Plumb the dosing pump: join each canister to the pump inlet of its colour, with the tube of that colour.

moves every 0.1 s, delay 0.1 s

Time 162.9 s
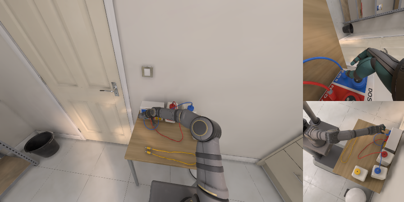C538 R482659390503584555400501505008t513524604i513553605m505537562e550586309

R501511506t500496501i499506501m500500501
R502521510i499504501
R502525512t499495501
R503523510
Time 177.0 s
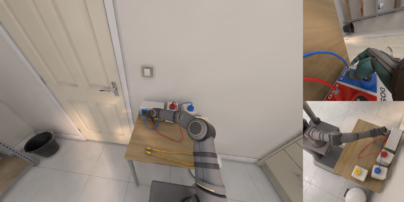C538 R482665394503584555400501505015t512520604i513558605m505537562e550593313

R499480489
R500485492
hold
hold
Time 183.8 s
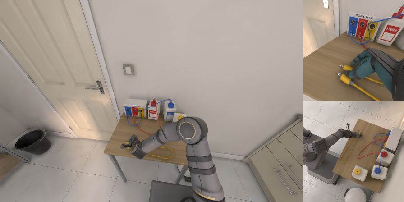C538 R457671344444582512520500598013t513522604i513557605m505537563e533576304

hold
hold
Rt500502500i500497500
Rt500504500i500495500
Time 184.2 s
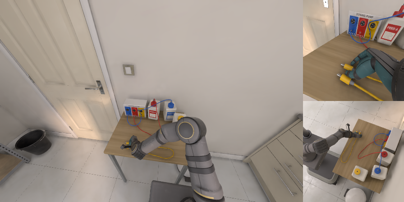C538 R456672344444582512520500598012t513522604i513557606m505537563e532578305

Ri500494500
R500501500t499504500i500494500
Rt499504500i500493500
Rt499504500i500492499
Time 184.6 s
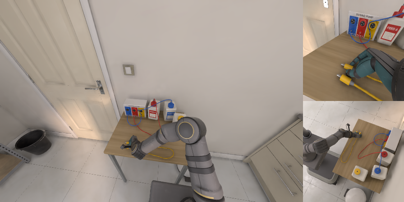C538 R456672344444582512521499598007t513526605i513553606m505537563e532578305

Rt500505500i501491499
Rt500505498i501491497m500500499
Rt501514495i503483494m500500497
Rt502523490i505476488
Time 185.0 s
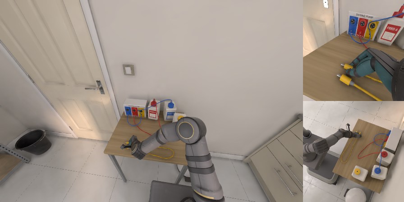C538 R456672344444582512521499598004t513527605i513550606m505537562e532578305

Rt503525490i505476488m500500497
R500502500t502525490i505475488m500500497
R500503500
Rm500500497
R500502500
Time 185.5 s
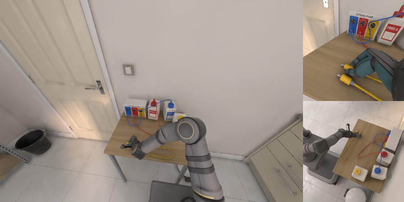C538 R456672344444582512520500598003t513528604i513548606m505537558e532578305

R500501500
Rm500500498
hold
hold
Rm500500498
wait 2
R500498500
R501495500
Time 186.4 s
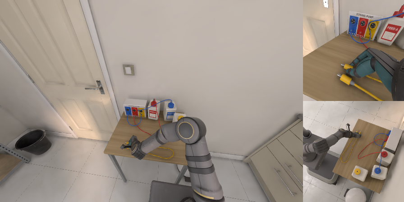C538 R456672344444582512520500598003t513528605i513548606m505537554e532578305

R501489500
R503483499t502519493i503482493m500501499
R504480499t501512496i502488496
R507479498
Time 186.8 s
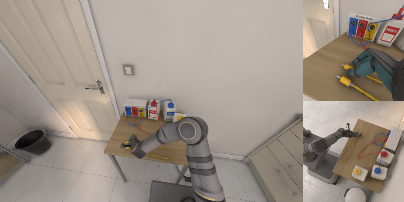C538 R457669344444582512520500598004t513527605i513549606m505538553e533575304

R510475498499500497500
R515470497498501493500e506471472
R522462497496501488500
R529455497495502485500
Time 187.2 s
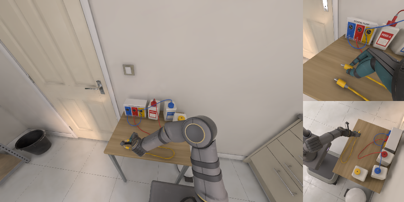C538 R460661343448584511521500598004t513527604i513549606m505538553e534568297

R536449498494502482500t502514496i503486495
R540447498494502480500t502516495i503484494
R545448500493502479500t502519493i503481492
R548451502492502478500t503521492i503479491
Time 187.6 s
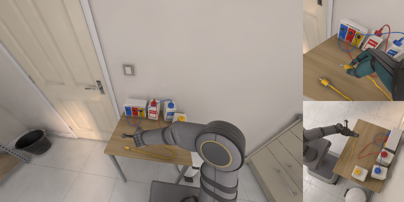C538 R472645343466594507524501597004t513528604i515549606m505538553e536556280

R550455504492502477500t503523491i502477489
R552459505491501476500t505525489i503475487
R554463508491502476500i505475488
R555467510491502476500
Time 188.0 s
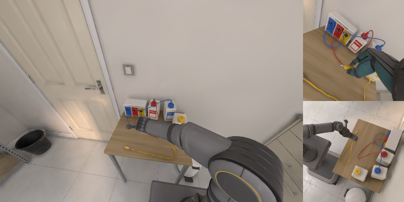C538 R489631344490600500526503596003t512528604i514549606m505538553e537551266

R555470512492502476500t505524489
R556474514492502476500
R555477516493502476500
R555481518493503476500
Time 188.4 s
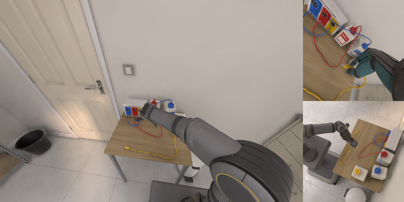C538 R507622347516598491529504596003t514528604i513549606m505538552e537551263

R553485520493503476500
R552488521493503476500e517510533
R549492523492502476500e515513536
R547495524493502476500e513515537
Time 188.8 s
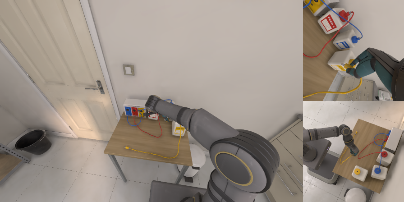C538 R524616353541590482533503594003t515528604i513549606m505538552e541553271

R544499526493502476500e508518537
R541502527493502476500t501524490
R537506526493502477500
R532509525494502479500
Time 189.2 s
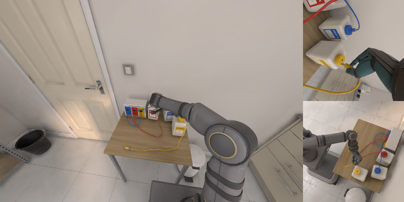C538 R539615361562574474536502593003t515528604i513549606m505538552e545558283

R525510520495502483500
R518509516496501487500t501521492i504478490
R511506510498500492500t501519493i504481492
Rt500512496i502488495
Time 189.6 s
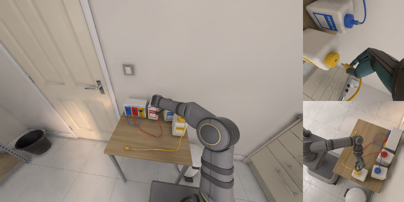C538 R547617367574560469538501592004t514528604i513549606m505538552e544564293

Ri502488496
hold
hold
hold
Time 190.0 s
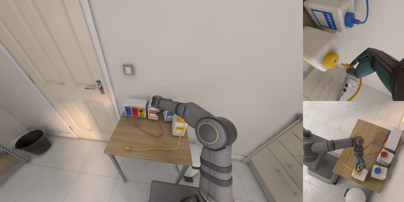C538 R548618368575558469538500592004t514528604i513550606m505538552e544565294

hold
hold
hold
hold
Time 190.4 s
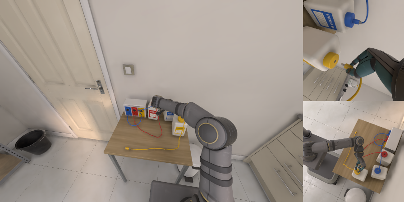C538 R548618368575558469538500593004t514528604i513550606m505538552e544565294

hold
hold
hold
hold
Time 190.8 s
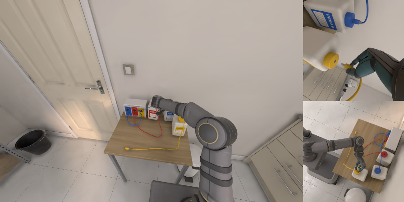C538 R548618368575558469538500593004t514528604i513550606m505538552e544565294

hold
hold
hold
hold
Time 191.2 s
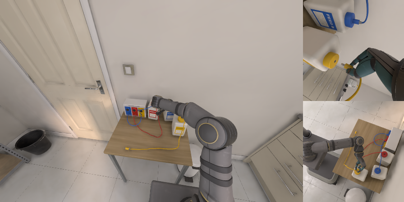C538 R548618368575558469538500593004t514528604i513550606m505538552e544565294

hold
hold
hold
hold
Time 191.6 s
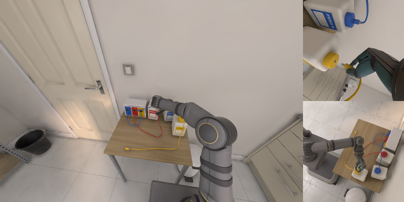C538 R548618368575558469538500593004t514528604i513550606m505538552e544565294

hold
hold
hold
hold
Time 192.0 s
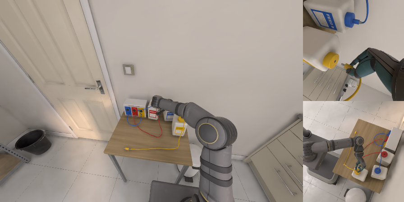C538 R548618368575558469538500592004t514528604i513550606m505538552e544565294

hold
hold
hold
Rt499512497i502486495
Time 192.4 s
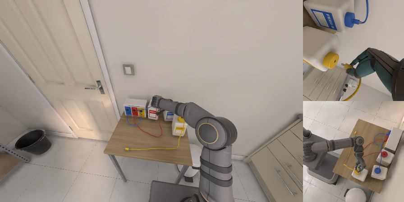C538 R548618368575558469538500593004t514528604i513550606m505538552e544565294

hold
hold
hold
hold
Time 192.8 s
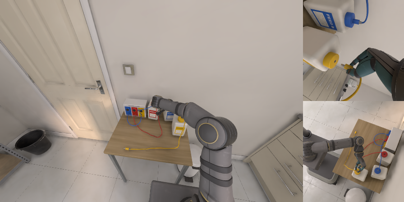C538 R548618368575558469538500592004t512527605i513549606m505538552e544565294

hold
R500505500
R499509500
R499513500
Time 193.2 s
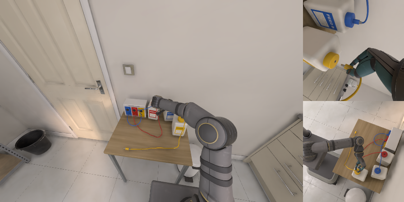C538 R548619368575558469538500592004t512527605i513549606m505538552e544565294

R499512500
R499508500t502513496i502487496
hold
hold
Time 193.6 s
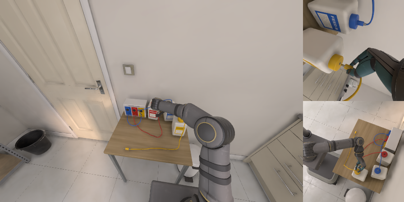C538 R547622368575558469538500592004t512527605i513549606m505538552e544567295

hold
hold
hold
hold
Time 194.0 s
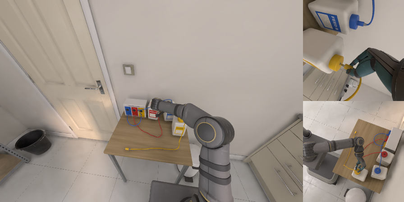C538 R547622368575558469538500592004t512527605i513549606m505538552e544567296

hold
R501500501
R501502501
R501504501
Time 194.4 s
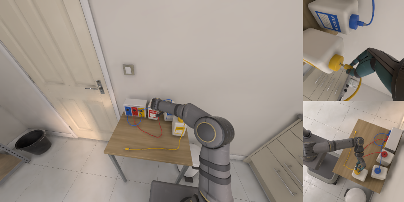C538 R547622368575558469538500592004t512527605i513549606m505538552e544567296

R500505501
R500505500
hold
R501502500
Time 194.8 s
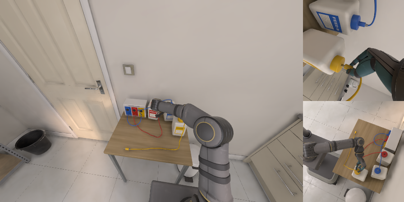C538 R547624368575558469538500592004t512527605i513549606m505538552e544567296

hold
Rt502513496
Rt503515495i503485494
Rt503518494i503483493
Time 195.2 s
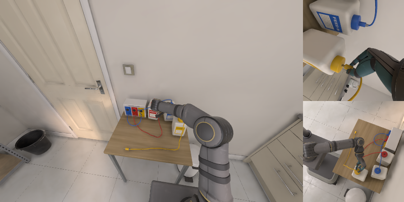C538 R547624369575558469538500593004t512527605i513549606m505538552e544567297

Rt503520492i503480491
Rt503522491i504478490
Rt504524490i504476489
Rt504524489i502474487
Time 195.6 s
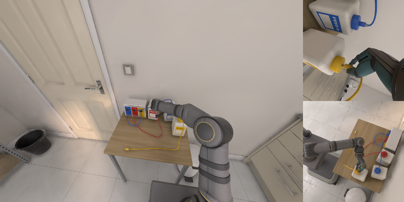C538 R547624369575558469538500593003t513528604i515549606m505538552e544567296

hold
Rt503518493i503481492
Rt502511497i502488496
R501501500t503513496i501486495
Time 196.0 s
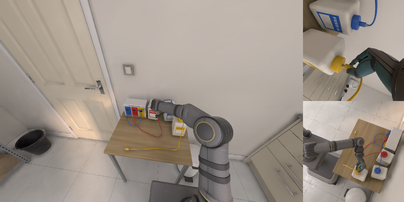C538 R547624369575558469538500593003t513528604i518550606m505538552e544567297

R500504499t502515495i497482493
R501505499t503518493i501481492
R500506499t504521492i503480491
R500507500t505523491i504477490
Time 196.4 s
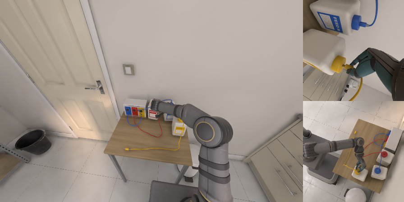C538 R547625369575558469538500593004t512528604i513549606m505538552e544568297

R500508499t506525489i504475488
R501507499i502474487
R502507498
R503507498i505475488
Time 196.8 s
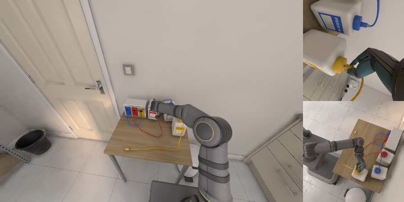C538 R547626369576558470538499593003t511529604i513550606m505538552e544568297

hold
R502505499
R502502500
R501501501
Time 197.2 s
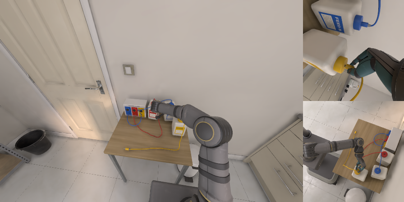C538 R547626368576558470538499593002t511529604i513550606m505538552e544568297

hold
R501501500
hold
hold
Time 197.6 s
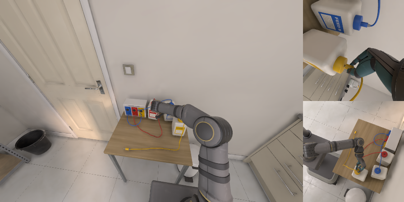C538 R547626368575558469538500592003t512529604i513550606m505538552e544568297

hold
hold
Rt507523490
hold
hold
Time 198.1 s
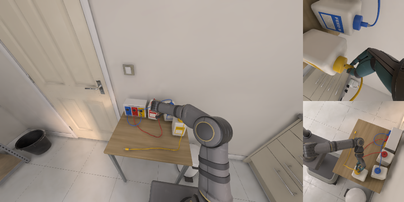C538 R547626368575558469538500593003t513529604i513550606m505538552e544568297

Rt503512496i502487495
Rt499500500i500500501
Rt500499500i500501500
Rt500499500i500501500
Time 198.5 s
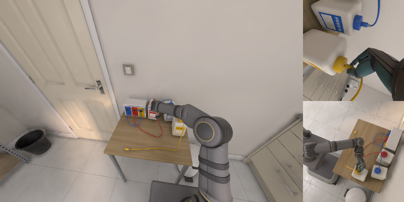C538 R547626368575558469538500593005t512528604i513552607m505538552e544568297

Rt501498500i500501499
Rt501498500i500502499
Rt501494500i500506499m500498503
Ri500504499m500499503
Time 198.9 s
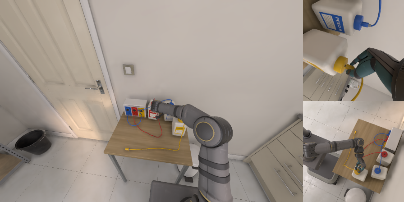C538 R547626368575558469538500593008t512525604i513553606m505538553e544568297

Rt500498500m500500505
Rm500500503
R501498500502503503500i500499500m500498504
R502496500506507507500t500501500m500498504
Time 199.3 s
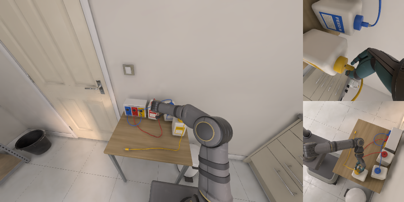C538 R547626368575558469538500592012t513522604i513557605m505537557e544568297

R503494500509510511500
R504493500512512514500m500500502
R504493500513512515500
R503493499513513515500m500501501
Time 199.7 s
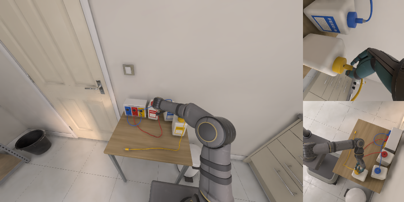C538 R548625368564569468548496588010t513523604i513556605m505535561e545567296

R504493499512513515500
R503493499512513515500m500501501
R504493499512513515500m500501501
R504493498513513515500
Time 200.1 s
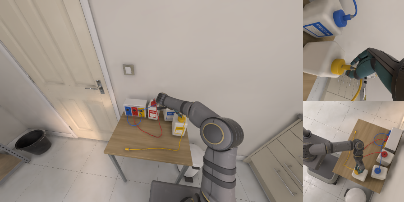C538 R548623368547583471561494579011t513523604i513556605m505536562e547565293

R504494498513513515500
R504494498513513515500
R504495498512513515500
R503496499512513515500
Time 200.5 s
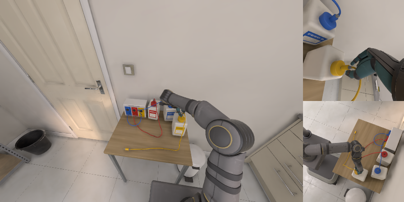C538 R548622368529593478573494569011t513523604i513556605m505537562e549562289

R503497498512513515500
R503498498513513515500
R503499498511511512500
R502499499507507508500
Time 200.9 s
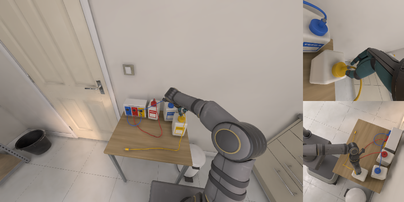C538 R549621367510599489582498557011t513523604i513556605m505537562e551559284

R501500500
hold
Rt500501500i500499500
Rt501507498i501493498m500500499
Rt500502500i500498500m500500501
